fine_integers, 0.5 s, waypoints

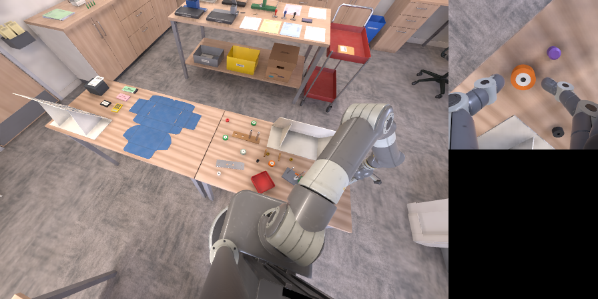R 510 -421 835, 0 1 -100, -73 68 1, 54, tips 0 -40 176, 30 125 157, 0 37 178, -30 125 157. Base. Camera 3 176 1722, 45 15 -88, 31 -95 0
51037,-42083,83508,12515,-28806,-123,5408,0,-3988,17577,3034,12487,15680,0,3750,17760,-3034,12479,15670,0,0,0

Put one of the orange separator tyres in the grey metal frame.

51023,-42102,82350,12516,-28834,-63,3514,0,-2989,17566,3034,12387,15680,0,2766,17782,-3034,12479,15770,-23,1,-4
